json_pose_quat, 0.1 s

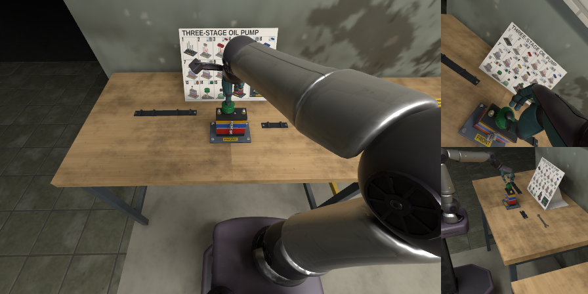R 503 139 192, 3 0 -100, 100 4 3, 26, tips 15 26 125, 24 67 126, 6 67 126, -10 40 65, -21 39 59. Camera 13 155 593, 57 1 -82, 2 -100 0
{"arm": {"position": [0.503, 0.139, 0.192], "rotation": [0.009, 0.693, 0.721, 0.010], "gripper": 0.026, "thumb": [0.015, 0.026, 0.125], "index": [0.024, 0.067, 0.126], "middle": [0.006, 0.067, 0.126], "ring": [-0.010, 0.040, 0.065], "little": [-0.021, 0.039, 0.059]}}

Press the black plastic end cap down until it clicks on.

{"arm": {"position": [0.503, 0.139, 0.201], "gripper": 0.027, "index": [0.024, 0.068, 0.126], "ring": [-0.010, 0.040, 0.066]}}
